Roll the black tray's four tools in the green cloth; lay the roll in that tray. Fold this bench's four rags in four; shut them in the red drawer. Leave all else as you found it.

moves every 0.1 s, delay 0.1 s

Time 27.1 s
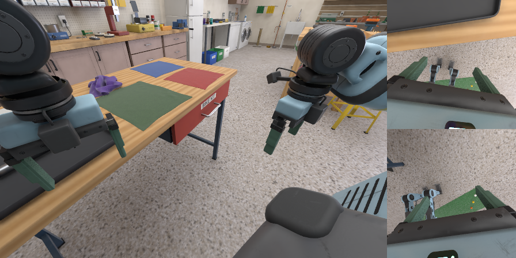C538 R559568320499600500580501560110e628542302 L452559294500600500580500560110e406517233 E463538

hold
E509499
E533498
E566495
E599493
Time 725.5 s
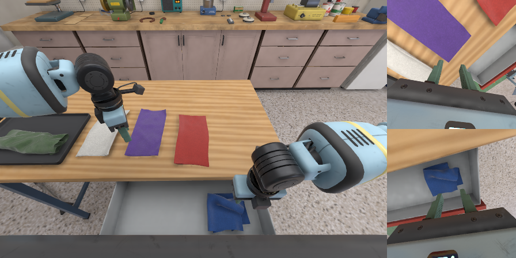C548 R541619281500600500600500500041e618550283 L449597326499600501548501412040e386536284 E500549

R513494501 L534502475499486499500
R513494502500500501500 L535502475499486500500
R514495501500501502500 L535506474499486500500
R514494502500500502500 L536506474500485500500
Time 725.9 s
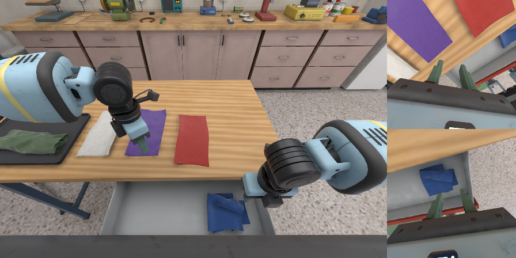C548 R546616282499600500600501500041e624548277 L464598315499600500565500424040e393535290 E500549

R514494502500500502500 L535506474500484499500
R514494502500500502500 L536507474500484499500e529500515
R514495502500500502500e514493482 L536509474500485500500e532499516
R515495502500500502500 L536509474500485500500e534501515
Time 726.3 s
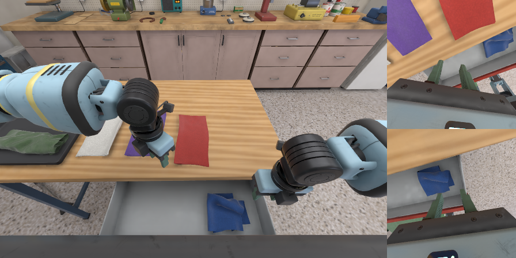C548 R552614282495600500600505500041e631546269 L480601304500600500581500441040e406535296 E500549

R515495502500500502500 L536510475499485499500e535504513
R515496501499500502500 L536511475499485499500
R514497501500500502500 L534510477500486500500
R514499501500500502500 L534512477500487500500
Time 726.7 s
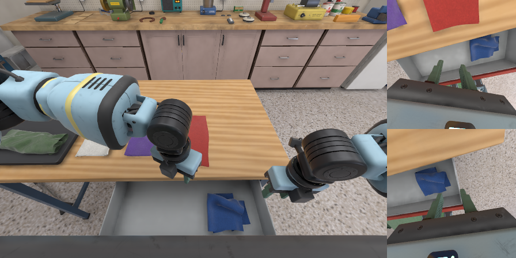C548 R559611283492600500600508500041e637544260 L495605293500600500592500460040e421537301 E500549

R515499500500500502500 L534512478500488500500
R515500500500500502500 L534514479500488500500
R516500500500500502500 L534517479500488500500
R517500500 L535522478500488499500
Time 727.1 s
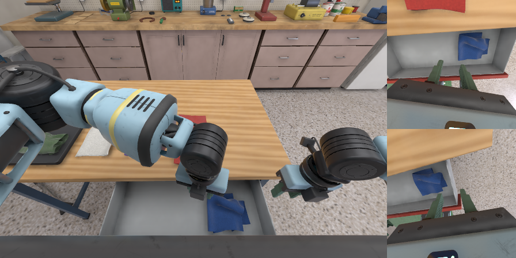C548 R566611283489599500599511500041e641545251 L511612282499600500598501480040e439542303 E500549

R517500500500500502500 L536526478500488499500e542517496
R516500499 L535528480500490500500
R516500499500500502500 L532530482500491500500
R514501499 L526530485500493499500
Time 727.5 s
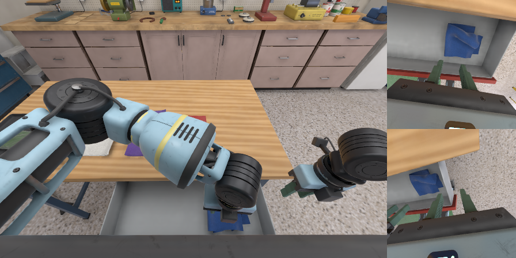C548 R573612284486599500599514500041e644545242 L526624274499600500600501495040e457552301 E500549

R511500500500500501500 L521529489500495499500
R509500500 L517529493
R508500500 L513529496
R507500500 L509526498e511513494
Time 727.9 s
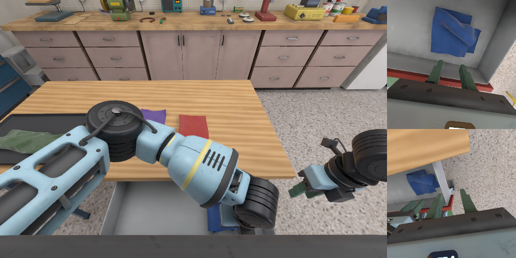C548 R577612284485599500599515500041e646545237 L533636271500600500600500500040e465561297 E500549

R504500500 L506521499
L503511499
L501504500
R500500500 L500500500
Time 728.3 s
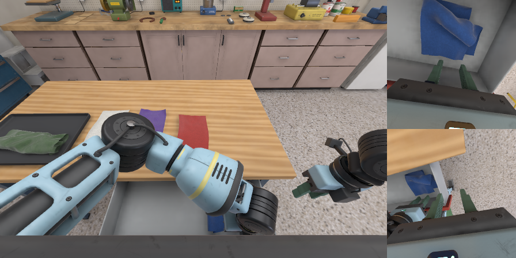C548 R578611283485599500599515500041e646545235 L535642270500600500600500500040e467563296 E500549

hold
hold
hold
L501503501
L501507502
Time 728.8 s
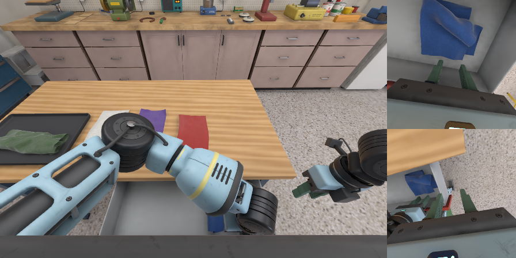C548 R578611283485599500599515500041e646545235 L536643270500600500600500500040e467563295 E500549

L501510502
L502512502
L502513503
L502512502e499512496
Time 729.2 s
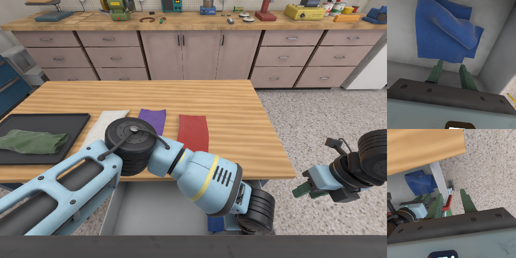C548 R578611283485599500599515500041e646545235 L536648271500600500600500500040e468566294 E500549

L502510502e497515496
L501507502e497513497
L501504501
hold
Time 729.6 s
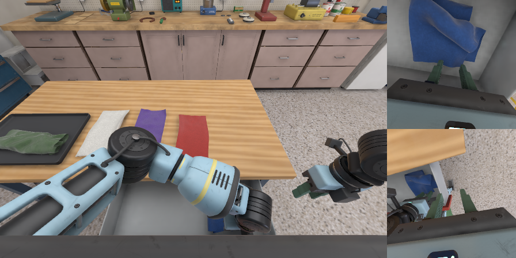C548 R578611283485599500599515500041e646545235 L537651272500600500600500500040e467571293 E500549

L500500500
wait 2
L500501500
L500502500
L500503500
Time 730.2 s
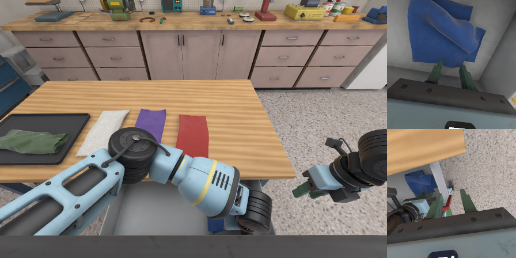C548 R578611283485599500599515500041e646545235 L537652272500600500600500500040e467572293 E500549

L500503500
L500503500
L500502500
L500502500
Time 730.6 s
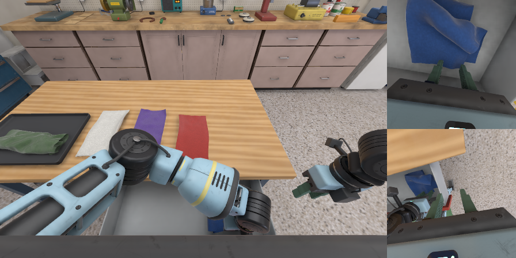C548 R578611283485599500599515500041e646545235 L537653272500600500600500500040e467572293 E500549

L500503500
L500503500
L500503500500500500494
hold
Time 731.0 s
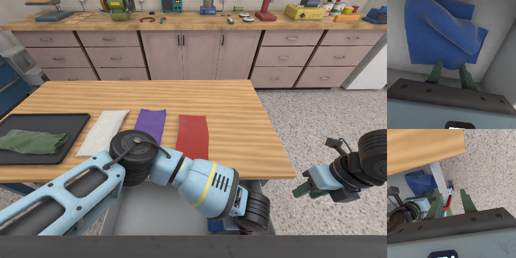C548 R578611283485599500599515500041e646545235 L537654272500600500600500500034e467573292 E500549

L500501500500500500495
L501501500
L500502499
L500502499
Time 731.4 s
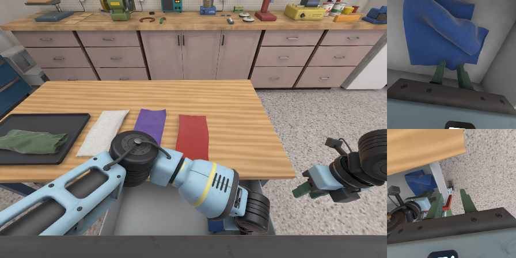C548 R578611283485599500599515500041e646545235 L537655272500600500600500500029e468573292 E500549

L500503500
L500503500
L500503500
L500502500
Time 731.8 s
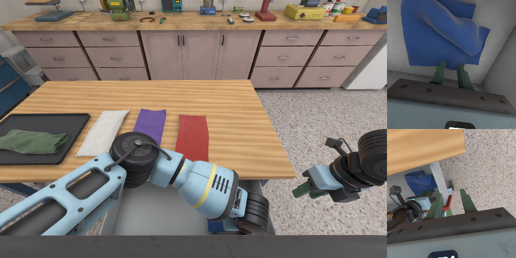C548 R578611283485599500599515500041e646545235 L537656272500600500600500500029e468574292 E500549

L500503500
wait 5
L500503500
hold
hold
L499502500499500499497
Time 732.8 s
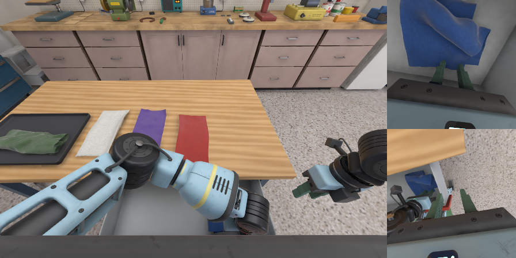C548 R578611283485599500599515500041e646545236 L537656272500600500600500500029e468574292 E500549

L499502500499500499490
L500503500500500500505
L500503500500500500509
L500502500
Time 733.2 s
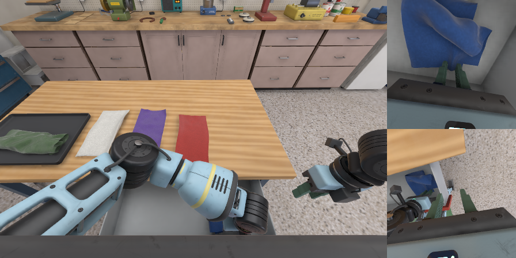C548 R578611283485599500599515500041e646545235 L537656272500600500600500499029e468574292 E500549

L499502501500500500492
hold
hold
L500503501
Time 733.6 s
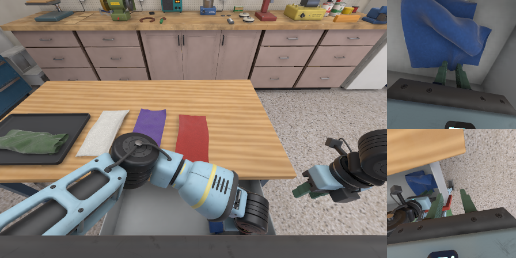C548 R578611283485599500599515500041e646545236 L537656272500600500600500499021e468574292 E500549

L500503501500500500496
hold
L500503500500500500492
hold
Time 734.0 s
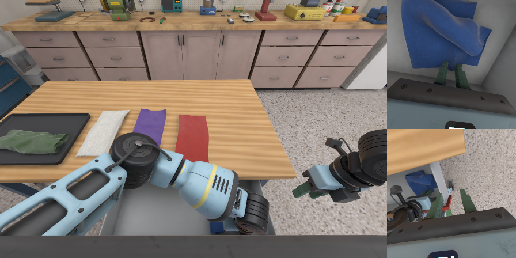C548 R578611283485599500599515500041e646545236 L537656272500600500600500499013e468574292 E500549

L499503501500500500493
L499502501499499500493
hold
L499503501500500500500
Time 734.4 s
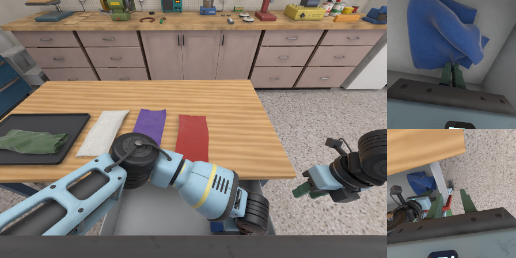C548 R578611283485599500599515500041e646545235 L537656272500600500600500500006e468574292 E500549

hold
hold
hold
hold
hold
hold
hold
hold
hold
hold
hold
hold
hold
L499502501
hold
L499503501
hold
hold
hold
hold
hold
hold
hold
hold
hold
hold
hold
hold
hold
hold
hold
hold
hold
hold
L499502501
hold
L499503501
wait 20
L499497501
L498493501
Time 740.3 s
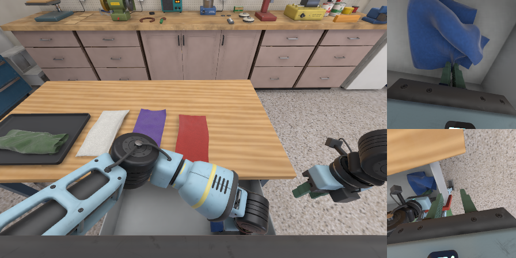C548 R578611283485599500599515500041e646545235 L537655272500600500600500499005e467574292 E500549

L498488502
L498485501
L497483501
L496483502
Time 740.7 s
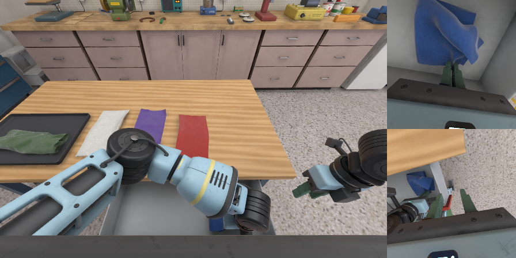C548 R578611283485599500599515500041e646545235 L536649272500600500600500500005e466571294 E500549

L495482502
L494482502
L493481502e494486506
L493483502
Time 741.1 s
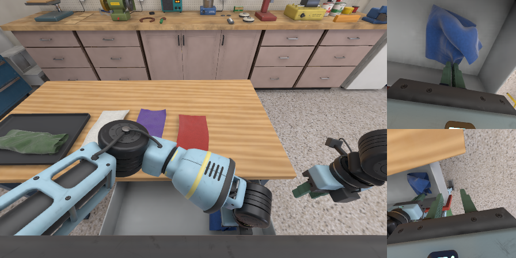C548 R578611283485599500599515500041e646545235 L533641273500600500600500500005e463566296 E500549

L494486502
R500500500 L495491501
L497494501
hold
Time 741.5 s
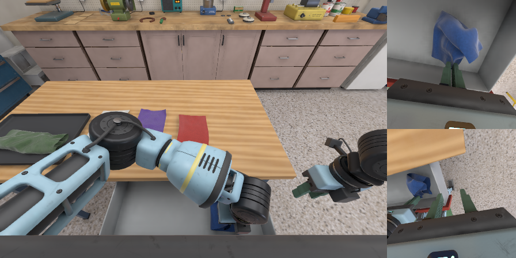C548 R578611283485599500599515500041e646545236 L531637274500600500600500500005e460564298 E500549

hold
hold
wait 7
L496496500
L492491500
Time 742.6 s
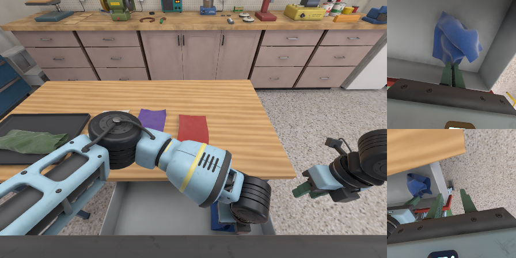C548 R578611284485599500599515500041e646545236 L531636274500600500600500499005e460563298 E500549

L487486501500499500500
L484484501
L481485501
L480487501
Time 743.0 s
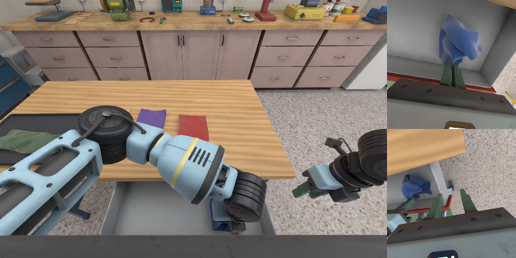C548 R578611284485599500599515500041e646545236 L525631274500600500600500500005e453560300 E500549

L480490501
L479494501e482491504
L476496501500500501500
L475496501
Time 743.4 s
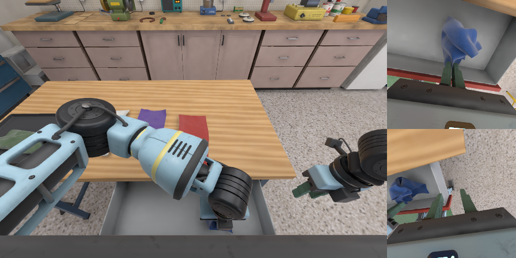C548 R578611283485599500599515500041e646545235 L516627274500600500600500500005e445556302 E500549

L475496501
L476497501
L481498500
L486499500
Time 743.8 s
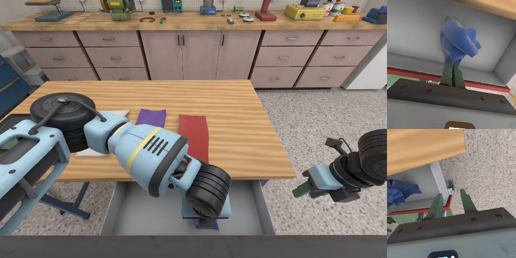C548 R578611283485599500599515500041e646545235 L506625275500600500600500500005e435555303 E500549

hold
L498500500
hold
hold
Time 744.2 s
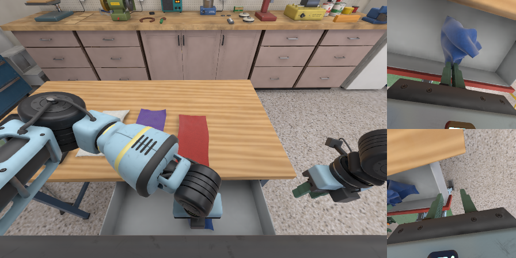C548 R578611283485599500599515500041e646545235 L503625275500600500600500500005e433555302 E500549

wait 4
R497500502500500499500 L495503500
R494500503 L490507501
R490500504500500498500 L486511501
R487500505500500497500 L484514501
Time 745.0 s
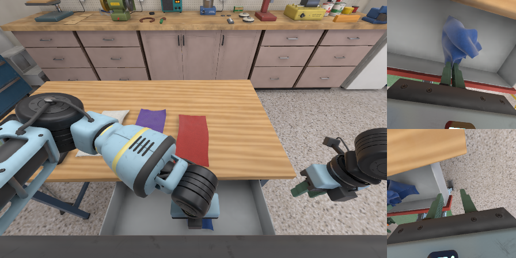C548 R576611284487599500599513500041e645545240 L500628275500600500600500500005e430556302 E500549

R486500505 L482515501
R486500505500500498500 L481517501500501499500e482505496
R486500504500500497500 L481519501
R485501503 L481521502500500500500
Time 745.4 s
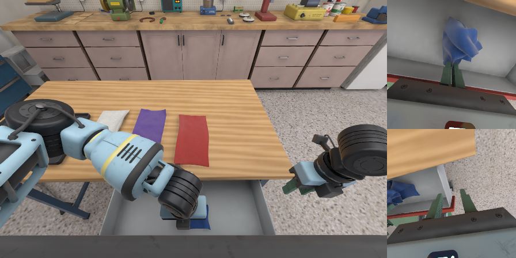C548 R570611286491600500600509500041e642545250 L492635276500600500600500499005e422559300 E500549

R484503502500500498500 L481523502
R484504502500500498500 L481524501
R484505502500500498500 L483521500
R484505502500500498500 L486517500
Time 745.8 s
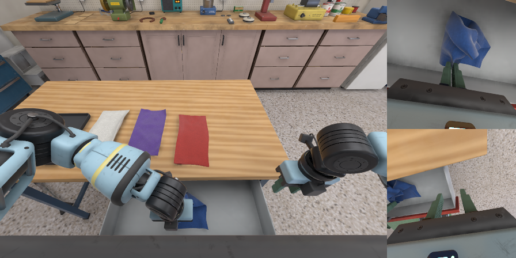C548 R563613287494600500600506500041e637546259 L484645276500600500600500500005e415564297 E500549

R484506501500500498500 L491512501
R484507500500500497500 L494508500500500500510e496501499
R485507498500500497500e485501522 L496505500
R485508498500500498500e485500520 L497504500500500500511
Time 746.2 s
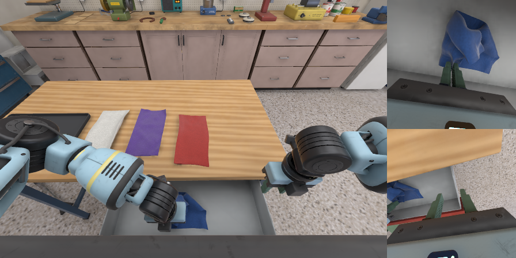C548 R557615287498600500600502500041e631547269 L481649276500600500600500500015e412565296 E500549

R484508498500500498500 L496503500
R483509497 L496501500500500500504
R482510496 L495499500
R482510494 L494496500500500500504
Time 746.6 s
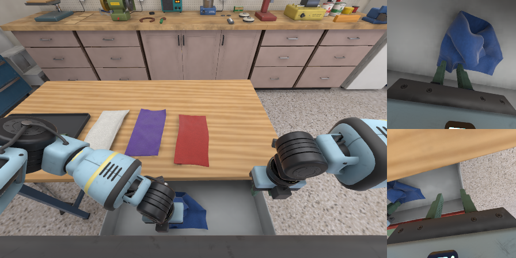C548 R550619286500600499600500500041e625549277 L479650276500600500600500500027e411565296 E500549

R481509493 L492493500
R479509492 L492491500500500500504
R476510492 L493487501
R472511492 L494481502500500500504
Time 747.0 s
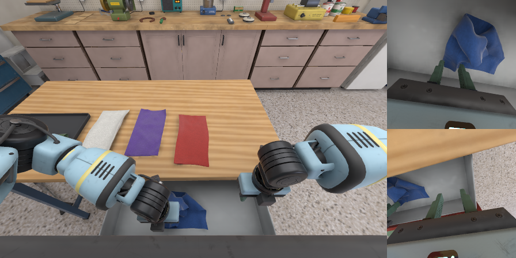C548 R540624282500600499600500500041e616554284 L475646276500600500600500500035e407562295 E500549

R468511492 L494473504
R466511492e464512521 L495467506e491473501
R470510493 L494467507500501500500
R476509495 L494470508500503500500
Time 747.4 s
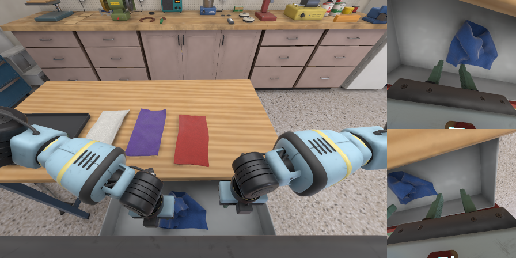C548 R528628279500600499600500500041e602559292 L474634278501600500600499500039e402552295 E500549

R479509496 L493473510500506501500
R481508496 L493475511500510501500
R484507497 L492477512500513500500
R486507498 L493479512500515500500
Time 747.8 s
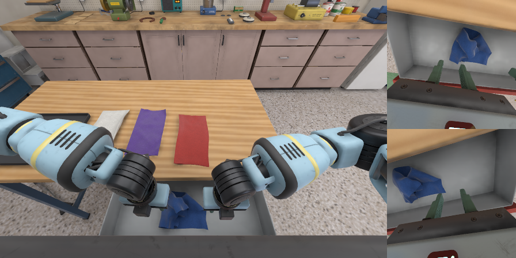C548 R519631277500600499600500500041e593563295 L470622282500600500599500488039e397543293 E500549

R490506498 L494484510500514500500
R494504499 L496489507500510500500
L497494504500505500500
L499498502
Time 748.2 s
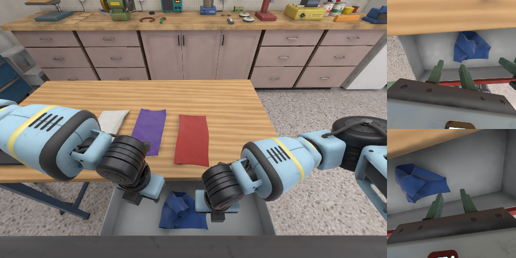C548 R516634277500600499600500500041e589565296 L468616286500600500596500470039e394539291 E500549

R500500500
hold
R499501500
R497503499501500500500
R494506497
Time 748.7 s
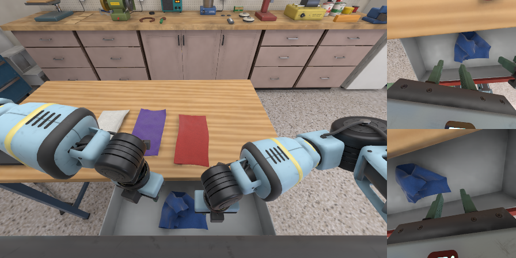C548 R515634277500600500600500500041e589566296 L468616286500600500596500470039e394539291 E500549

R491510496
R488512495
R488514495e485508501
R488515495
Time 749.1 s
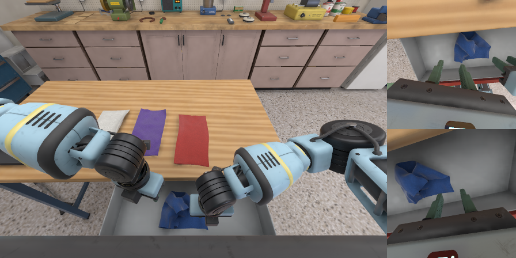C548 R511639275500600500600500500041e583570296 L468616286500600500596500470039e394539291 E500549

R489516495
R491516495
R493516496
R495515497
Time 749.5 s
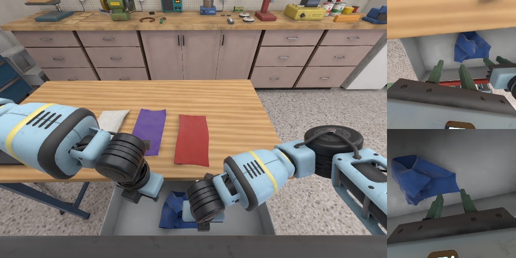C548 R507646273500600500600500500041e578575296 L468616286500600500596500471039e394539291 E500549

R496515497
R497516498501500500500
R498514498
R499510499
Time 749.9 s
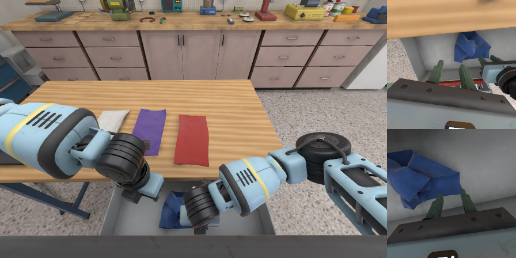C548 R505652272500600501600500500041e576579294 L468616286500600500596500470039e394539291 E500549

R500506500
hold
hold
hold
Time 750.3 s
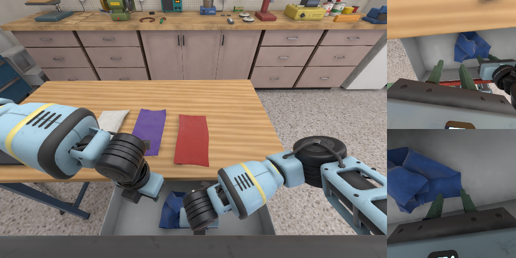C548 R505654272500600501600500500041e576580294 L468616286500600500596500470039e394539291 E500549

hold
R500501500
R500503500
R500503499
R500503500
R500503500
